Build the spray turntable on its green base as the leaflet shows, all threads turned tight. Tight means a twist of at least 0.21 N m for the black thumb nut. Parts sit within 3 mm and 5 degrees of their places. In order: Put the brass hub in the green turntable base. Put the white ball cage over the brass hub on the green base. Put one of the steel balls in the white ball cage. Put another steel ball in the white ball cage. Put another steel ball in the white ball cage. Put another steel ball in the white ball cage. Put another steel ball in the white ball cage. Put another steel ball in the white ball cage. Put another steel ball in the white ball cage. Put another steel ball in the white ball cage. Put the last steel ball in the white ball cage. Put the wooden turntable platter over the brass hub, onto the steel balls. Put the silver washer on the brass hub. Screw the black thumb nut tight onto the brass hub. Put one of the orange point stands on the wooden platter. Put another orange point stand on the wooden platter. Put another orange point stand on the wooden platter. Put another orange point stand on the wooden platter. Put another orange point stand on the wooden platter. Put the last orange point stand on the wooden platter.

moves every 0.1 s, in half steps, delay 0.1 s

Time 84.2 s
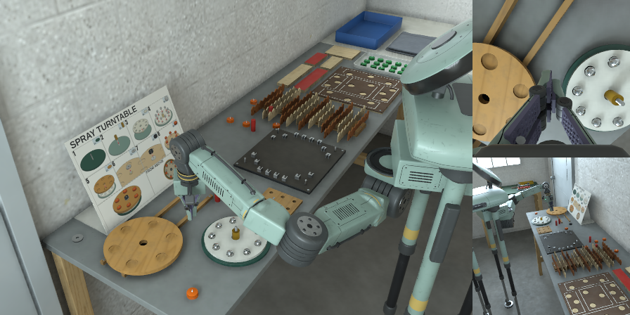C534 R466723516497599515600502509000e536689453

R492500499500502500540
R484502498500506500540
R474504497500510500540
R468504498500512500540
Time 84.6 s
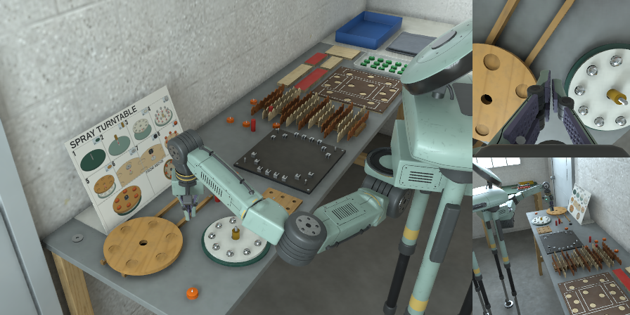C534 R464723515498599515600502506009e534690454

R462506497500514500540
R458506496500514500540
R456506494500516500540
R454506494500516502540e476498531
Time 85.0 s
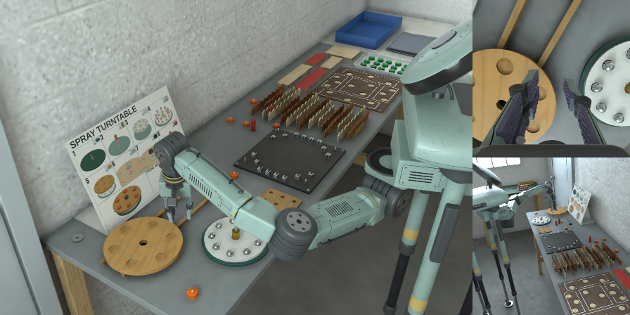C534 R455724515500599516600501495044e528691460

R452508494500516502540e477494533
R454506496500516502540
R456506496500516502540
R454508496500516500540
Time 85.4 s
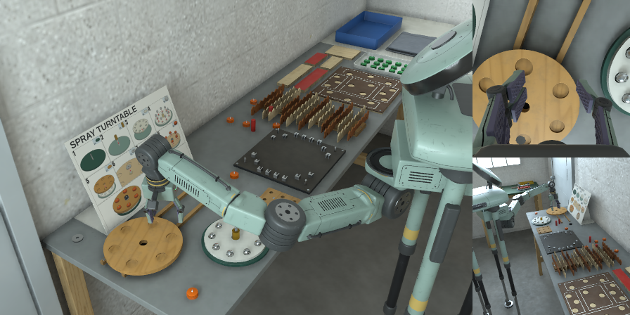C534 R445725513501599516599501483080e523690469

R458512494500516500533
R462514495500514502500
R472516496500510502500
R480518497500506502500
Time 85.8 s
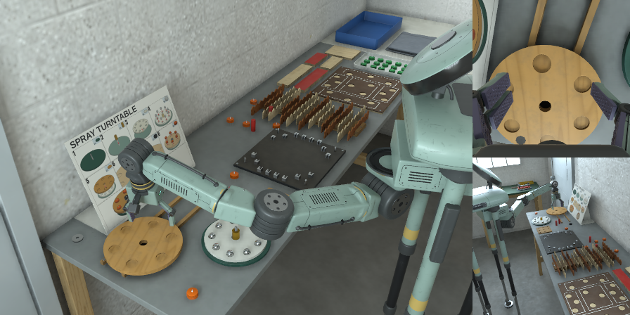C534 R437728512503599516596501472115e518691478

R490518501
R498514500
R500512500
R500510500
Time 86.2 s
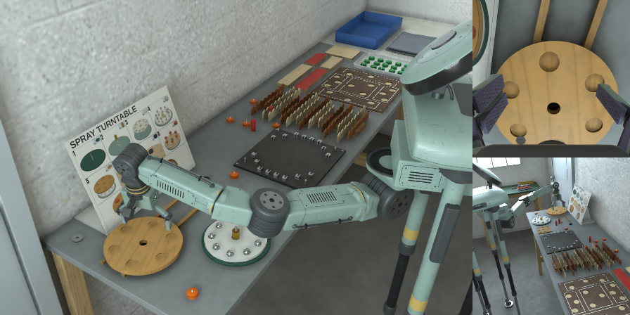C534 R435731512503599516595502470117e517693478

R500508500
hold
hold
hold
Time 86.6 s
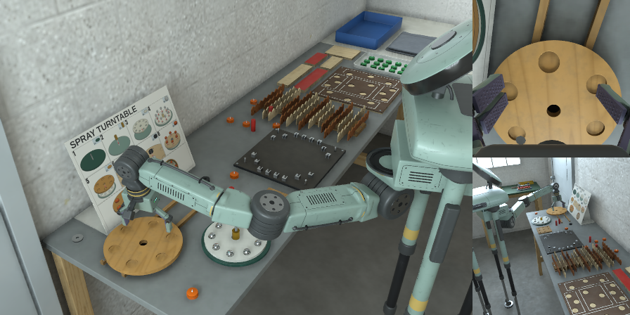C534 R435733512503599516595502470117e517693478

R500510500
R500522500
R498524500e501506496
R500518500
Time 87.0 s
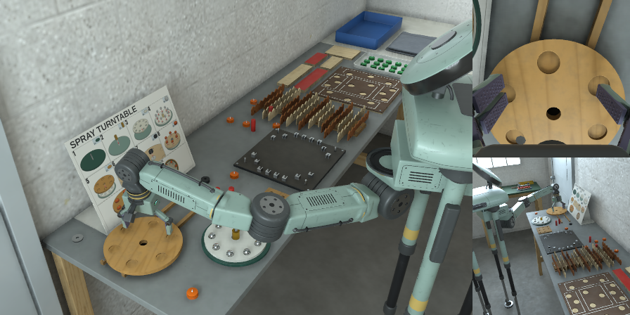C534 R435736512503599516595502470117e518695477

R500514500
R500514500
hold
hold
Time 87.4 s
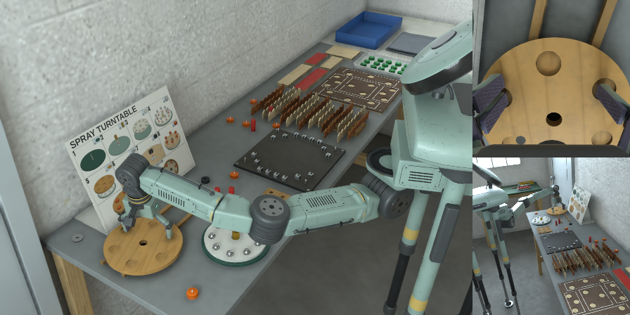C534 R435739512503599516595502470117e518696476

R500500500500500500460
R500500500500500500460
R500500500500500500460
R500500500500500500460
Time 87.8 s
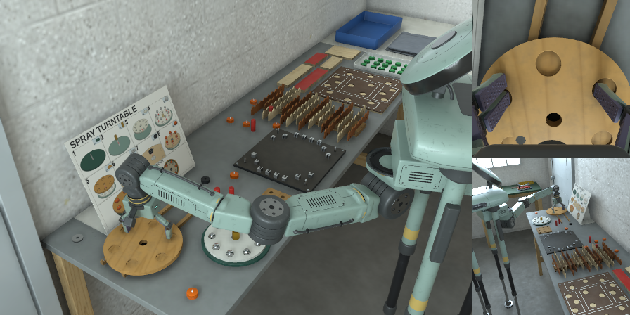C534 R435739512503599516595502470111e518696476

R500502500500500500490
R500502500500500500490
R500502500500500500490
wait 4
R500494500
R500484500
